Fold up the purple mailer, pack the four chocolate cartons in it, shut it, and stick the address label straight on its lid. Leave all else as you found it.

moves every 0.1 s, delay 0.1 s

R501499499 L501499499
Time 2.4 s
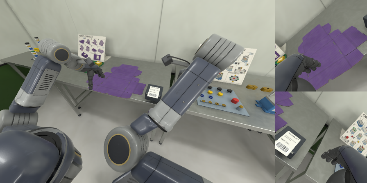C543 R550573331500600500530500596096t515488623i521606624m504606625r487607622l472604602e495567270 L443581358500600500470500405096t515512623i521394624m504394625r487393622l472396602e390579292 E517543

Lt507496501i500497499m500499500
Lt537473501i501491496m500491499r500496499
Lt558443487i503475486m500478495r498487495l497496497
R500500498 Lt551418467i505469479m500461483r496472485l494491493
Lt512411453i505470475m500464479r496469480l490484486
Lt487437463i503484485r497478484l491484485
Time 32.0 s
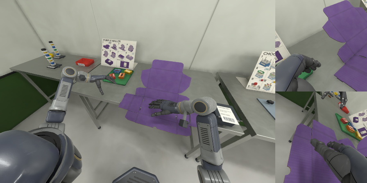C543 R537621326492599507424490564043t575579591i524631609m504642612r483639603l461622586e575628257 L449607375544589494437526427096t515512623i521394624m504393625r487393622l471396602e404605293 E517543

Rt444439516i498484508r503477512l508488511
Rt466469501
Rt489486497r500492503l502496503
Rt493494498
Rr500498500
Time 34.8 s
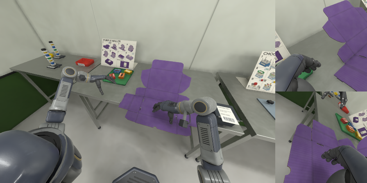C543 R537621326492599507424490564096t515488623i521606624m504607625r487606621l472604602e575628257 L449607375544589494437526427096t515512623i521394624m504394625r487393622l472396602e404605293 E517543

Le517512508
Le516510508
Le513507506
hold
hold
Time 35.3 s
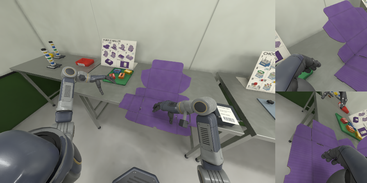C543 R537621326492599507424490564096t515488623i521606624m504607625r487606621l472604602e575628257 L449607375544589494437526427096t515512623i521394624m504394625r487393622l472396602e412611297 E517543

hold
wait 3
R514500526499493498500t500501501i500498501m500497501r500498500l500499501 L522512509497495500500t500498501i500502501m500502500r500503500l500501501
R527500551497486496500t500504501i500494502m500498501r500495500l500496502 L544524520495490499500t500496501i500503501m500504500r500504500l501502501
R527501551497483495500t500502501i500496501m500497500r500497500l500499501 L553528522494489499500t500493502i500501500m500501500r500504500l501503502
R519504537498484495500t500508502m500498500r500495500l500496502 L551526518493488499500t500495501i500503501m500503500
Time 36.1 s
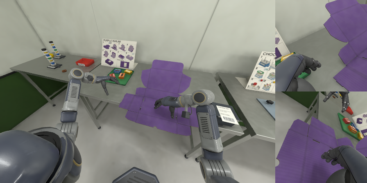C543 R543621337495600504417494556096t515489623i521603625m504605626r487604621l472603603e580621266 L459613380545589493443523421096t515511623i521396625m504395625r487395622l472397603e417613299 E517543

R510513518499488496500t500517503i500495501m500495500 L549522511493488499500t500494501i500503501r500503500l500501501
R503523505499494498500t500503500i500501499m500495500l500499500 L548519507494488499500t500488502i500507502m500504500r500505500l500503501
R501524500500498500500l501500500 L546517502494488499500t500499500i500504500m500505500
R501520499l500501500 L544515498494488499500t500498499m500506500r500505500l500504502e515507500
R501514499l500499501 L540512494496492498500i500501499m500505500r500505500
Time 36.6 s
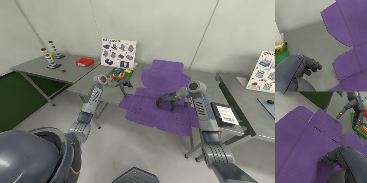C543 R548630347499600500408500540083t515498625i521594627m504599625r487599621l472600604e581614273 L485625386549587492462512408083t515499626i521403627m504400625r487401622l473404606e428618300 E517543

R501511498500500499500l500499500 L533508490497496496500t500499499i500503499m500505500r500505500l499502501
R501512498 L516498485496499489500t500497500i500504500m500505500r500504500
Rt500505501i500507499m500499501 L500487479495501483500t500494500i500499500m500505500r500505500l500504502
Rt500510502i500504499m500498501 L500480474496501487500i500498500m500505500
Rt500512502 L510478471498501495500t500492500i500506500m500501500r500504500l500503501
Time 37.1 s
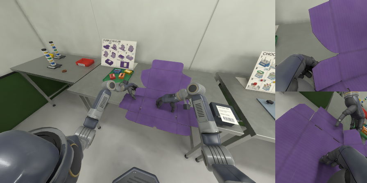C543 R548632348499600502408499539086t515495624i521595627m505598625r487599621l473596606e581615273 L498626379562577488471509405076t515498624i521405625m504408625r487408622l472407608e433624296 E517543

Rt500510502l499503499 L523482474t501484500i500513501m500503500r500502500
Rt500508501 L532489480t501479499i500515501m500504500
Rt500509501 L535496489t502471495i501519499m500511499r500504500l500503500e507500505
Rt500511501i500499500 L531500496t501475494i501519498m500513499r500507500l500507500e506497508
L511483499t499513501i501500499m500504500l500503500e499492512
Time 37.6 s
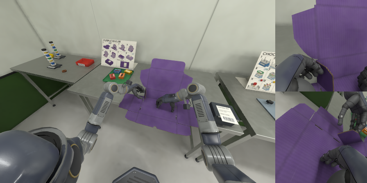C543 R548631348500600502408499539087t515496625i521598627m505598625r487599621l472599605e581615273 L511618368566574487471509405042t516474623i520419626m504415625r487412622l472411609e436626294 E517543

Rt500510501i500501500 L489463497501501500500t498520504i501494501m500501501r500506500l500505500e491487516
Rt500508501 L482465490507504501500i501491501
Rt500507501i500501500 L487481480513508503500t499506500i500499500m500502500r500504500l500505500
Rm499498501 L492497467519512504500i500502500
Rt500509501m499497501 L496508455524515505500t500498500i500503500m500503500r500503500l500503500
